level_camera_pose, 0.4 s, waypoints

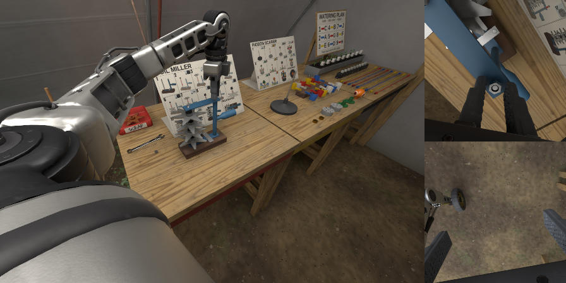R 489 208 -368, 0 100 0, 74 0 -68, 110. L 11 274 547, 0 100 0, 30 0 95, 22. Base. Head 42 43. Camera 1299, 0 68 73, 100 0 0
R622552158500600500574500432110 L503568387500600500530500595022 B500500500 E500500

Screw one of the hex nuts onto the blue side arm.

L503568387500600500521500598000
